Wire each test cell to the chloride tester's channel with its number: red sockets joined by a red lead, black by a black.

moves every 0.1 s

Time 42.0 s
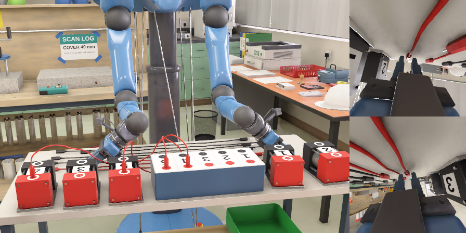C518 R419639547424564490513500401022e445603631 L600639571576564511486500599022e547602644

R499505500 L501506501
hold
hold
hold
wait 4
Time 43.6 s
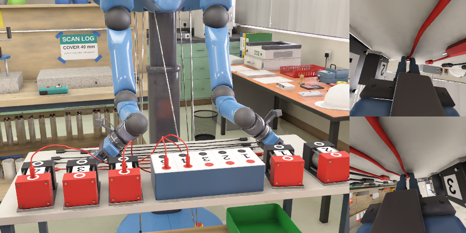C518 R419638548424564490513500401013e445603631 L600638571576565510486500599013e547602645

R502472501498502495500 L493472500496498504500
R503465501495504489500 L488463499492495509500
R504462498492505486500 L484460495489495511500
R503463494491504486500 L481463492486496511500
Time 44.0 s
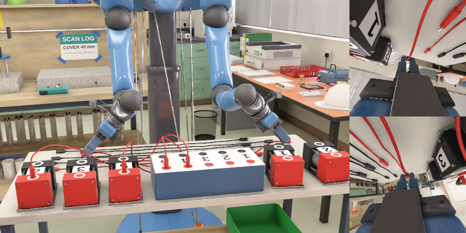C518 R421623547435575487507489401013e444603630 L594623570566575505480511597013e547602644

R503467491490503486500 L479468489485497510500
R503471489489502486500 L479472486485498509500
R503473487489503487500 L478475484484498509500
R503474485489504486500 L476477483484498510500
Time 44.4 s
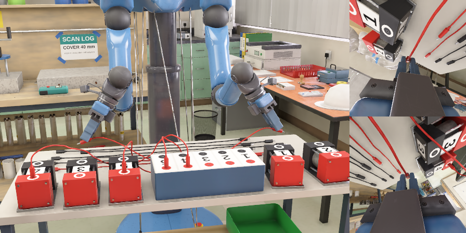C518 R422610542451584476498472404013e442601626 L584611564554583488473531591013e546600641

R503477484490504486500 L474478482485498510500
R502479482491504485500 L472480481486497511500
R502482481493505485500 L471483479487496513500
R502484480494505484500 L471484478489496514500
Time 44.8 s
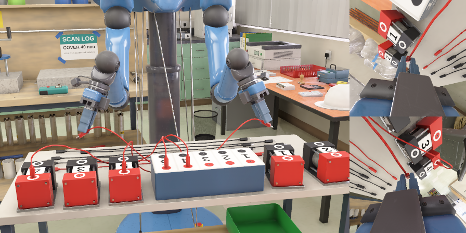C518 R423601534469589468483462409013e439596618 L572602555539588472462543582013e545598637

R503486479494506484500 L470485478490496514500
R503488479495506484500 L469488477490495515500
R503490479497506483500 L468490477492495516500
R502492478499506483500 L467490476494495517500
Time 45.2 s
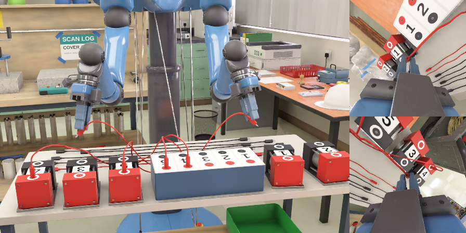C518 R424597524489593464465463414013e434590611 L557597545520591463446542573013e544593631

R502494478501506484500 L465492474496494517500
R503497478503506484500 L465495474498493517500
R503499478504506483500 L465498473501493517500
R503501478504506483500 L464501472502493517500
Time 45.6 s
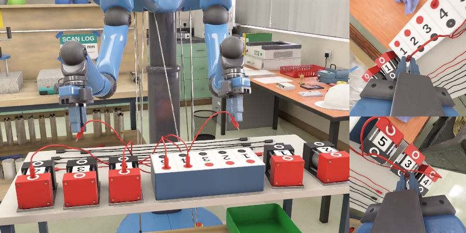C518 R425596514510595469449478417013e428581602 L541595533500593464429526566013e542585623

R503504478502506484500 L465504472501493516500
R503506478499507484500 L468507472497492516500
R502508479497507484500 L472509473493492515500
R502511480495507484500 L476511476491492514500
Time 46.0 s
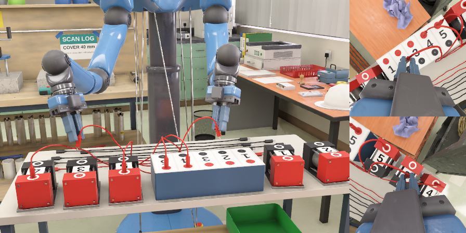C518 R426599504529589465437491423013e423574598 L527599521483589458418511556013e540580618

R503512482494507485500 L482513479490493513500
R503514485495507487500 L487515483490494512500
R502514487496506489500 L492514486492494510500
R502513490496504491500 L495514490494495508500
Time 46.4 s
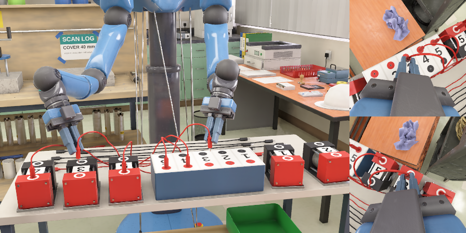C518 R427605497542580456429499430013e420575599 L522605514473580446412502547013e540584621

R502512493497503494500 L498512493495497506500
R501511496498502497500 L499511495
R500508498 L500508497
R500505500 L500505499
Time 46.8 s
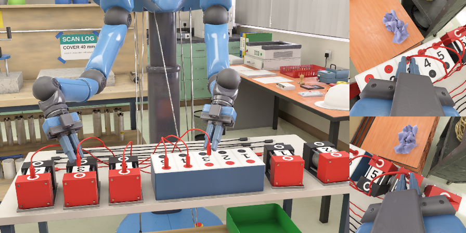C518 R427610495544577453427500431013e419576600 L521609512471577443411500545013e540585622

R500503500 L500504500
L500502501
R501501500
hold
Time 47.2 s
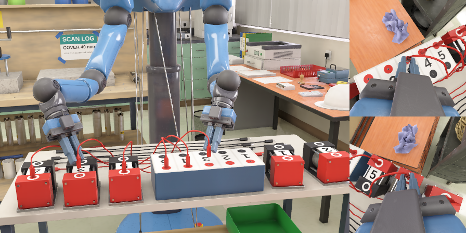C518 R428611495544577453427500431013e419576600 L521610512471577443411500545013e540585623

R500500501
hold
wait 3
R500501499 L501503499499499501500
R499504499 L501507498
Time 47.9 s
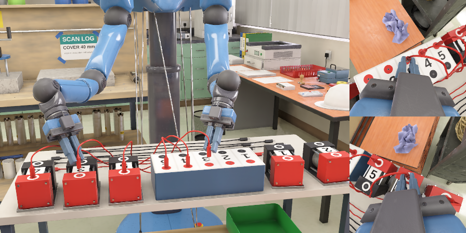C518 R427611495544577453427500431013e419576600 L521611511471576442410500545013e540586623

R499506500 L501508498
R500506500 L500506499
R500506500 L500506501
R500506500 L500506501
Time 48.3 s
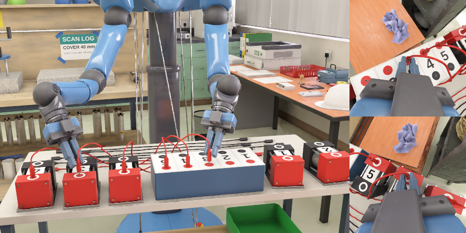C518 R427614495544577453427500431013e419576600 L521614511471576442410500544013e540586623

hold
R500503501501500500500 L500504500
hold
hold
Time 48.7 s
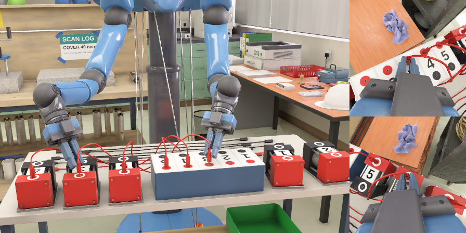C518 R427614495544576453427500431013e419576600 L521614511471576442410500544013e540586623

R500509500 L500509500
R500515500502500501500 L500515500502500499500
R500518500503500502500 L500518500
R501520500 L500521499504500499500
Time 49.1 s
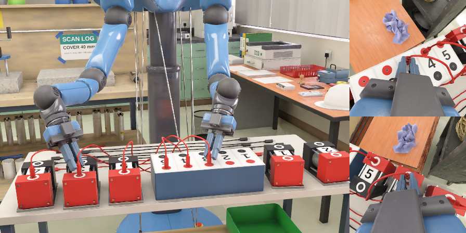C518 R427615495544576452427499431013e419575600 L521616511471575441410500544013e540586623

R501522499504500502500 L500523499
R501522499 L499520498
L500520499
L500519499
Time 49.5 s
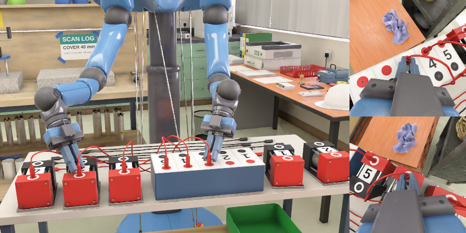C518 R427617495544576452427499432013e419575599 L521617511471575441410500544013e540586623

R500512500 L500513499
R500506500503499501500 L500507500503500499500
R500503500502499500500 L500504500
R500500500501500500500 L500501500
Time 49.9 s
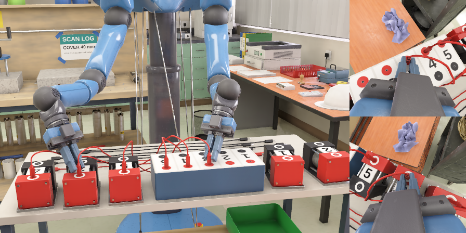C518 R427617495544577454428500431013e419575600 L521617511471576442410500544013e540587624

L500500500501500500500
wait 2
R500499500500500500510 L500501500500500500510
R500499501500500500509 L500501500500500500509
hold
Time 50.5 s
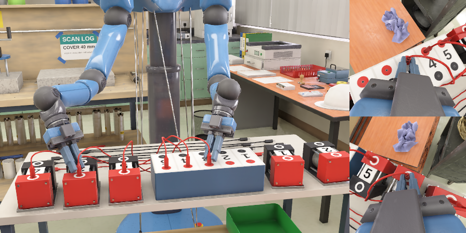C518 R427617495544577454427500431013e419576600 L521617511471576442410500545013e540587624

hold
L500500500
R500500500
R497496503 L502494504500500499500
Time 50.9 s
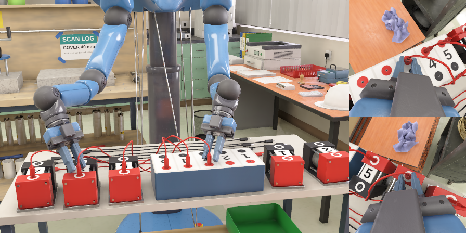C518 R428617495544577454428500431022e419576600 L521617511471576442410499545022e540587624

R493487509 L504486511501501499500
R490482514502498504500 L507482518503503496500
R489480518503495510500 L510480523506505491500
R488482520504493514500 L513482526509507488500
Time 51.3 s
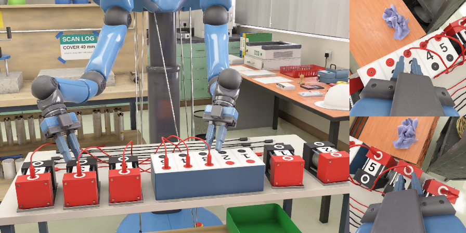C518 R423610500540581457430496429022e419578602 L524610518474581447413504548022e541588625

R488486521505493515500 L514485527510508487500
R487488521505493515500 L516487528510508486500
R487490522505492515500 L518488530509508485500
R487491523504492515500 L519489532506508485500
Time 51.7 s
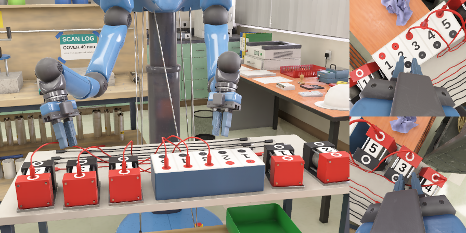C518 R418604510524591467440487421022e420579603 L532604530487591461421514559022e541587624

R486492524503493515500 L520492533502508484500
R487494524501494516500 L522494532499508483500
R487496522499494516500 L522496530498508483500
R488498521498494516500 L520499528498508483500
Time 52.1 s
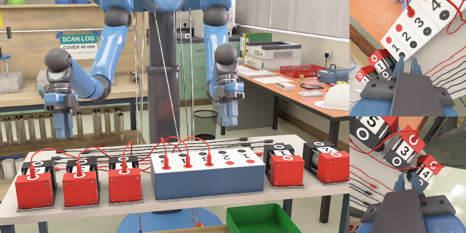C518 R412601520505595470453475415022e423584607 L541601544505592460434533568022e540594632

R488499521499494516500 L519502527500508483500
R488501521500494516500 L519504526502507483500
R488503521501494516500 L518506525504506483500
R489505521503494515500 L517508524506506484500
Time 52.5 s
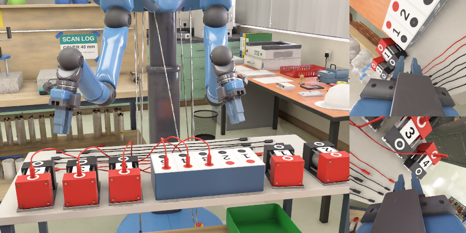C518 R407602530485594469468465412022e426592613 L550603555524589460453546575022e539600641

R489507520505494515500 L517508522507506484500
R489509519506494515500 L516510521508506484500
R490510518506494515500 L515512520509505485500
R490512518507495514500 L514513519510504486500
